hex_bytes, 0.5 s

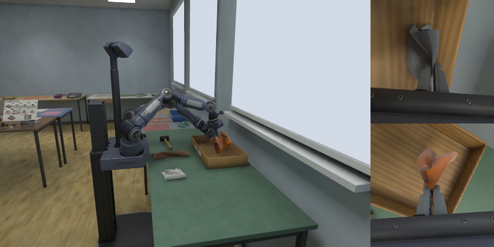R 239 487 1539, 30 95 6, 64 -16 -75, 4. L 284 607 1821, 76 63 16, 62 -77 13, 4. Base. Camera 688, 0 25 97, 100 0 0

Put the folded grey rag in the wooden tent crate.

841847843792861381FA07FF6D07F982F80F813F66800800800
